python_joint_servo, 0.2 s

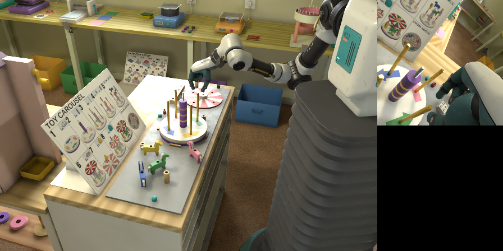R joints -2 28 124 5 -84 36, 422 -368 1002, 8 -4 -100, 91 -41 9, 12, tips 16 27 125, 15 67 126, 6 43 74, -10 40 66, -22 39 60. Torso joints 449. Base. Camera 607 792 1652, -10 -81 -58, -99 12 0
arm.servo_j([-0.042, 0.494, 2.158, 0.091, -1.461, 0.627])
arm.gripper.move(0.012)
arm.move_thumb(0.016, 0.027, 0.125)
arm.move_index(0.015, 0.067, 0.126)
arm.move_middle(0.006, 0.043, 0.074)
arm.move_ring(-0.010, 0.040, 0.066)
arm.move_little(-0.022, 0.039, 0.060)
torso.move(0.449)
base.move(0.000, 0.000, 0.000)

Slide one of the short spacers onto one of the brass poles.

arm.servo_j([-0.047, 0.497, 2.160, 0.091, -1.455, 0.643])
arm.gripper.move(0.013)
arm.move_thumb(0.016, 0.026, 0.125)
arm.move_index(0.015, 0.066, 0.126)
arm.move_ring(-0.010, 0.040, 0.065)
arm.move_little(-0.021, 0.039, 0.060)
